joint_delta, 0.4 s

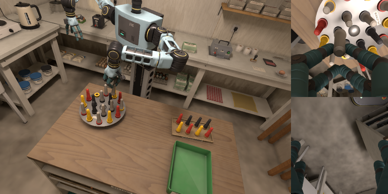R joints 28 120 -24 135 114 -77 -62, 310 -359 267, 0 0 -100, 0 100 0, 112, tips 19 -66 131, 19 66 131, -19 66 131, -19 -66 131. L joints 92 59 -87 112 -82 88 47, 439 202 233, -2 -14 -99, 99 -10 0, 11, tips 19 13 130, 19 -14 131, -19 -5 128, -19 5 128. Torso joints 794. Base. Camera 892 738 829, -60 -39 -70, -64 76 13

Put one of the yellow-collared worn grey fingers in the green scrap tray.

R499500501500500500500500 L487619513516507463595489t500485493i500527485m500519488r500483489 B500500500
